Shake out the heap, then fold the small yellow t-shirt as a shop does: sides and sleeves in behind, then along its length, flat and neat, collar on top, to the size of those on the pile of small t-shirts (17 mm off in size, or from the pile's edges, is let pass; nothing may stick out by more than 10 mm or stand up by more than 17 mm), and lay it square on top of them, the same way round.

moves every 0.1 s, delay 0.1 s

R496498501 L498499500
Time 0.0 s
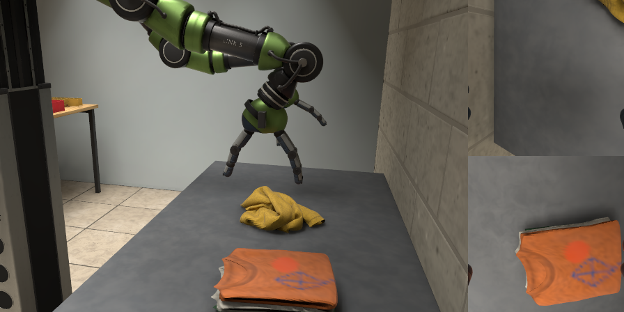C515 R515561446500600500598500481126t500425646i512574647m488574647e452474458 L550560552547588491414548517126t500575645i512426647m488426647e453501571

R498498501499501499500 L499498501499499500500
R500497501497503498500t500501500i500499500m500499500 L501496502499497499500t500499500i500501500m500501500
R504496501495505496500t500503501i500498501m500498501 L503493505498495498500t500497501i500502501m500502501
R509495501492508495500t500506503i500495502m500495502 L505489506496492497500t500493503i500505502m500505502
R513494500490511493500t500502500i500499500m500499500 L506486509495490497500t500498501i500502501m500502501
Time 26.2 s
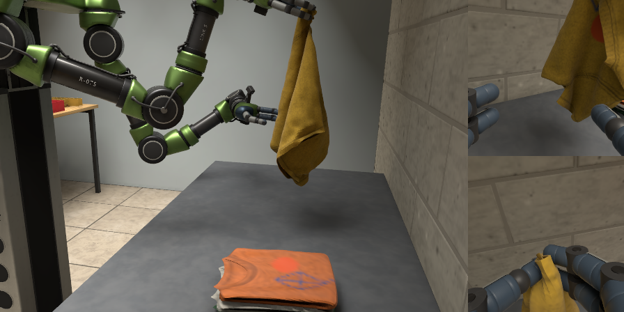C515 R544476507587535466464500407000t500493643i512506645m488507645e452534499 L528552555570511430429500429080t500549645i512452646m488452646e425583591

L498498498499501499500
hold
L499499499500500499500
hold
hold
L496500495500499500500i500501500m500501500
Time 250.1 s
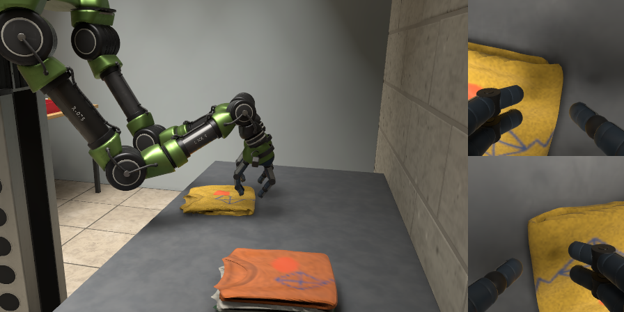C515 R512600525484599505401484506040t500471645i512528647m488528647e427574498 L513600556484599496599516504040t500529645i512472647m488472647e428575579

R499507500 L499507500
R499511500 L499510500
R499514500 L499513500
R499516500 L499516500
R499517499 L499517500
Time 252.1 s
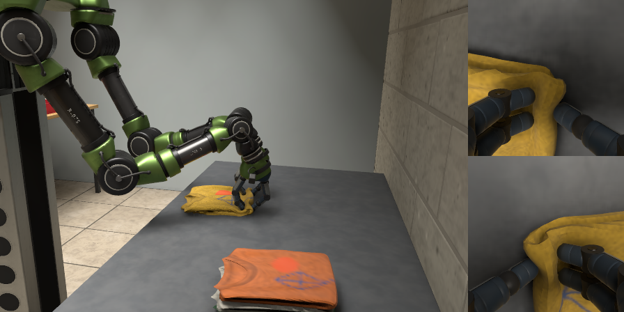C515 R510611525484599505401484506014t500486642i512517644m488517645e423577496 L511611556484599496599516504014t500514642i512483645m488483645e423578580

Rm500495500 L495499500t500496499i500506499m500505499
R496500500t500503500i500495500 L495499499t500496499
R496500500t500503500m500496500 Li500505499m500504499
R496500500t500504499i500495499m500496499 L497500500
Rt500505499i500495499m500495499 Lt500496500m500503500
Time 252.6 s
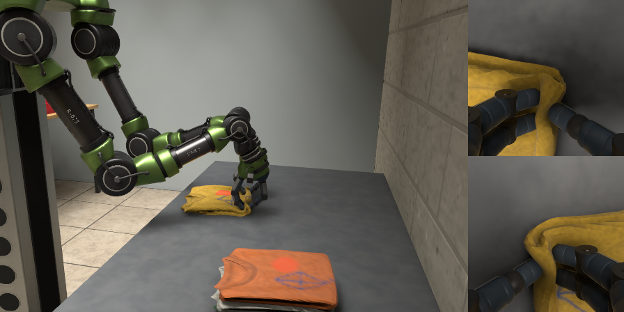C515 R509611525484599505401484506007t500489642i512513645m488512645e422578496 L510611556484599496599516504006t500511642i512488644m488488644e421578580

R498500500i500495499 L498500500t500496499i500504499m500503500
Lm500504500
Rt500505499i500495499m500495499 Lt500495498i500505499
Lm500504499
R499500500t500506498i500494498
Rm500494498 Lm500504499
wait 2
R499497500t500507498 L499497500i500505499
R498493500 L498493500
R497487500i500494498 L497487500
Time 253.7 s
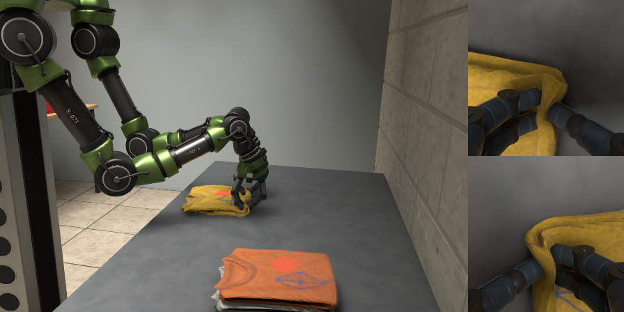C515 R508611525484599505401484506005t500490643i512512645m488511645e421578496 L509611556484599496599516504004t500510642i512489645m488489645e421579580

R496482500i500493498m500493498 L496482500t500494498m500504498
R495476500 L495476500500500499500
R494473500500500499500t500507497 L494472500501500498500m500505498
R493470500500500498500 L493470500
R492470500500500497500 L492470500500500497500i500505498
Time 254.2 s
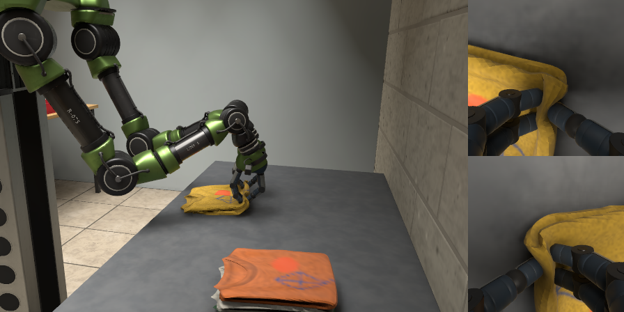C515 R507604525485599505401484506004t500490644i512511646m488511646e422577496 L508604556485599496599515504003t500510642i512490645m488490645e422578580

R491469500500500497500 L492470500500500497500
R491470500500500497500 L491470500500500497500
R491470500500500497500 L491469500500500497500
R492470500500500497500 L492469500500500497500
R492469500499500496500 L492469500500500496500
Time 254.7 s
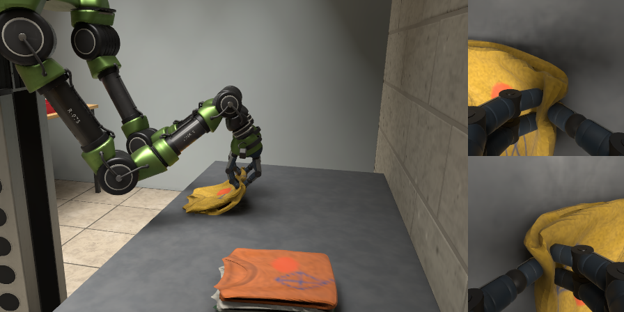C515 R504593525489599505401489506004t500490644i512511646m488511646e422577497 L505593556489599496599511504003t500510643i512490645m488490645e422578579

R492469500499500496500 L492469500501500496500
R493469500499500495500 L492469500501500495500
R493469500500500495500 L493469500500500495500
R493469500500500494500 L493469500500500495500
R493469500500500494500 L493469500500500494500
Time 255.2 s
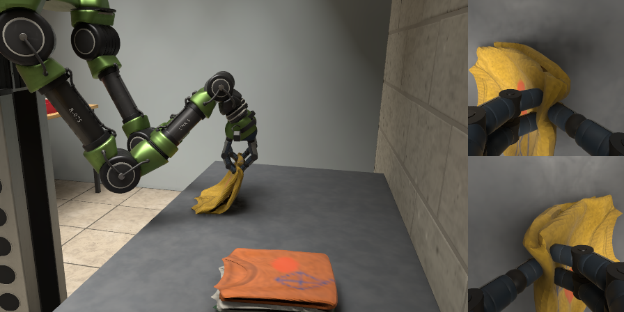C515 R502581526495600504400495506004t500490644i512511646m488511646e423576499 L503581556495600497600505504003t500510643i512490645m488490645e423577578

R494469500499500494500 L494469500500500494500
R494469500499500494500 L494469500500500494500
R495469500499500494500 L495469500501500494500m500505499
R496469500500500494500 L496469500501500494500
R497469500500500495500t500508497 L497469500501500494500t500494498
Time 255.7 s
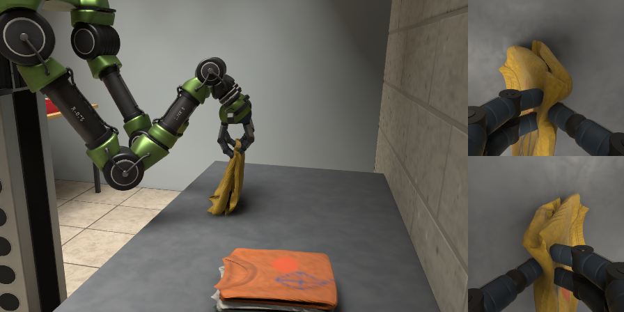C515 R500568526504600503400504506004t500490644i512511646m488511646e425575501 L501568556504600497600496504003t500510643i512490645m488490645e426576576

R498469499500500495500 L498469499500500495500
R499469500500500495500i500493498 L499469499500500495500
R500469500499500495500 L500469500500500495500t500493498m500505498
R501469500499500495500m500493497 L502469500500500495500
R502468500499500495500 L502469500500500495500i500506498
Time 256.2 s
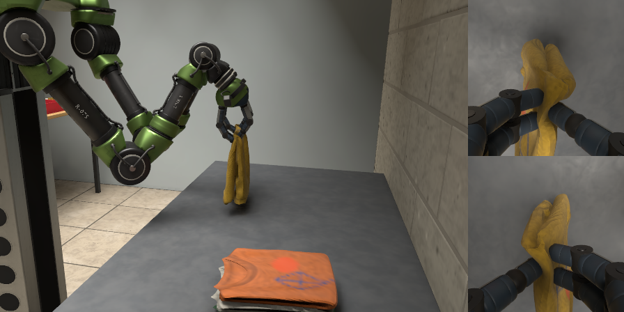C515 R500557526510599503401510506004t500489644i512510646m488511646e429572503 L501557556511599497599489504003t500510643i512490645m488490645e429573574

R503469500500500495500 L503469500500500495500t500493497m500506498
R504469500500500495500i500493497 L503469500500500495500
R504471500500500495500 L504471500501500495500
R504474500500500495500 L504474500501500495500
R503479500 L504479500
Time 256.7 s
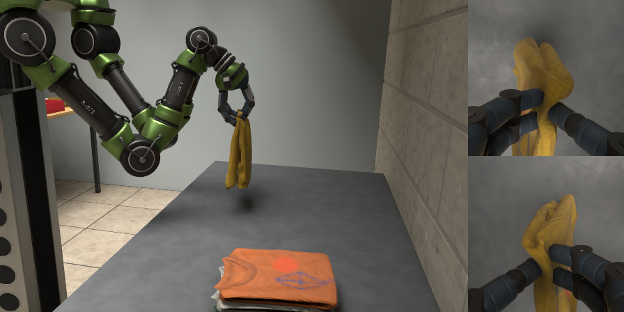C515 R502546526517599503402517506004t500489644i512510646m488511645e435567506 L503546556517598497598483504002t500509644i512490645m488490645e435568572

R502484500500500497500 L502484500500500497500
R501490500 L501490500
Rm500493498
hold
hold
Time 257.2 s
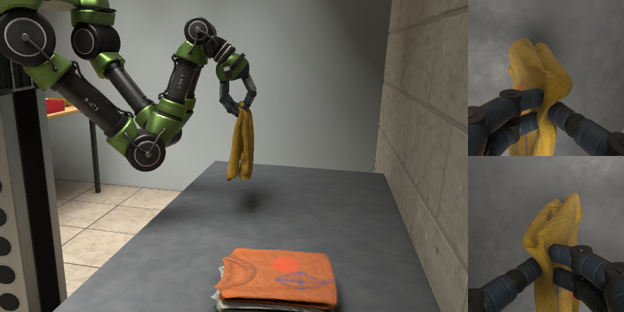C515 R503540526520598503402520506004t500489644i512510646m488511645e437565508 L504540556521598497598479504002t500509644i512490645m488490645e439566570

hold
hold
Rt500509496
hold
hold
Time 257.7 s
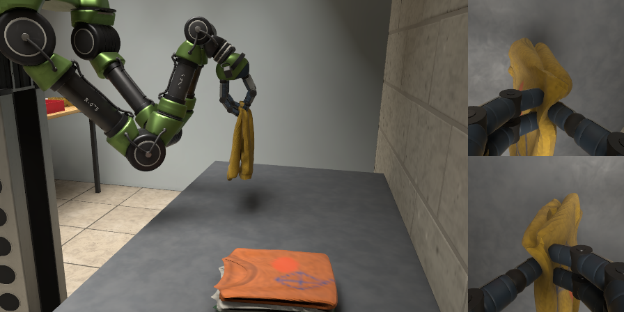C515 R503540526520598503402520506004t500489644i512510646m488511646e437565508 L504540556521598497598479504002t500509644i512490645m488490645e439566570

hold
hold
hold
hold
B500498500
B499492499
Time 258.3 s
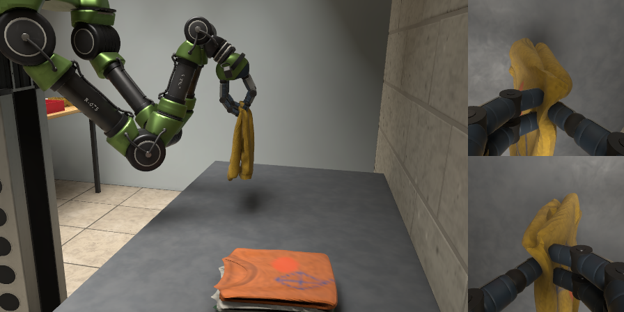C515 R503540526520598503402520506004t500489644i512510646m488511646e437565508 L504540556521598497598479504002t500509644i512490645m488490645e439566570

R499499499 L499499499 B497482497
B496472496
B495462495
B494454494
B493447492
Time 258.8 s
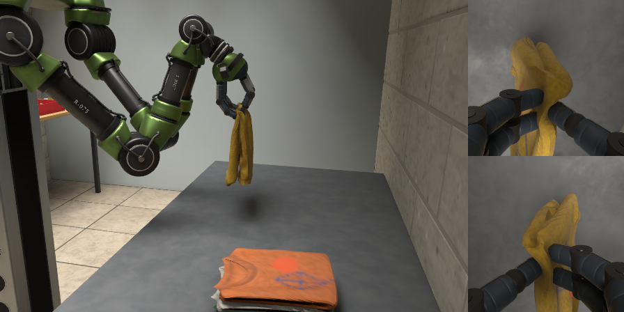C515 R501540511520598502402520507004t500489644i512510646m488511646e436565496 L502540541521598497598479502002t500509644i512490645m488490645e437566558

B492442492
B491437491
B490433491
B490431490
B490430490
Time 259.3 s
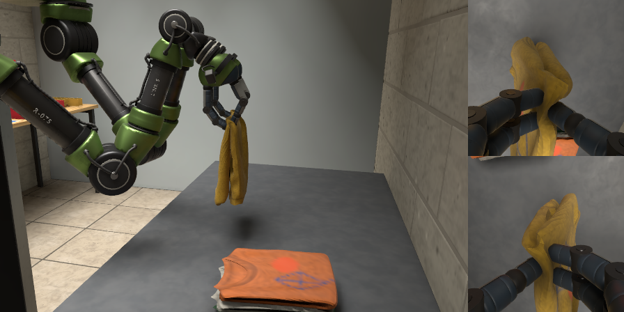C515 R495540474520598502403520510004t500489644i512510646m488511646e430565463 L498540504521598496598479499002t500509644i512490645m488490645e433566525

L499499499 B490430490
B490431490
B491435491
B491440491
B492446492
